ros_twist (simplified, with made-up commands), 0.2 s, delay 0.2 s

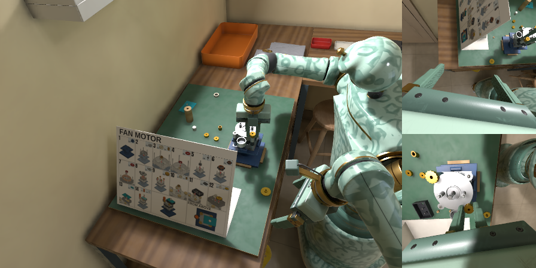R 471 -17 995, 0 0 -100, -100 7 0, 21. L 401 340 1135, 43 -26 -86, -50 -87 1, 110. Base. Camera 506 686 1728, 15 -68 -72, -99 -10 -11

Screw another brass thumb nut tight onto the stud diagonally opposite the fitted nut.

right_twist: {linear: {x: 0.000, y: 0.000, z: 0.000}, angular: {x: 0.00, y: 0.00, z: -0.02}}
right_gripper: {position: 0.000}
left_twist: {linear: {x: 0.000, y: 0.000, z: 0.000}, angular: {x: 0.00, y: 0.00, z: 0.00}}
left_gripper: {position: 0.110}
cmd_vel: {linear: {x: 0.000, y: 0.000}, angular: {z: 0.00}}
